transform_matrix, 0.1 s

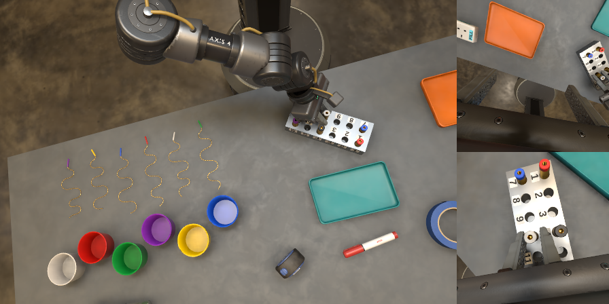R 586 -105 53, 33 37 -87, 74 -67 0, 23. L 617 181 289, 0 0 -100, 0 -100 0, 110. Camera 800 -336 865, -26 -4 -96, 35 93 -13
right matrix: 0.580 0.744 0.333 0.586 0.646 -0.669 0.368 -0.105 0.496 0.001 -0.868 0.053; gripper: 0.023
left matrix: 1.000 -0.001 0.000 0.617 -0.001 -1.000 0.000 0.181 0.000 0.000 -1.000 0.289; gripper: 0.110

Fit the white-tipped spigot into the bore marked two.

right matrix: 0.579 0.744 0.333 0.586 0.646 -0.668 0.369 -0.105 0.497 0.002 -0.868 0.053; gripper: 0.000
